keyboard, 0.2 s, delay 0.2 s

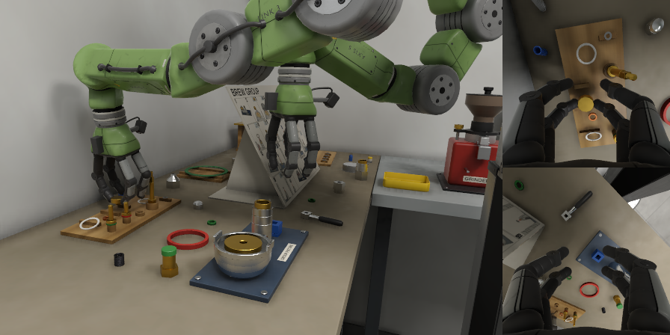R 78 159 719, 0 100 0, 33 0 -94, 50, tips 18 -33 146, 18 33 147, -18 33 147, -18 -33 147. L -256 243 781, 8 99 15, 88 0 -47, 39, tips 18 28 147, 18 -27 146, -18 -19 147, -18 19 147. Base. Camera 287, 1 22 97, 100 -3 0

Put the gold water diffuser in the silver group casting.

R> x1 L> x1
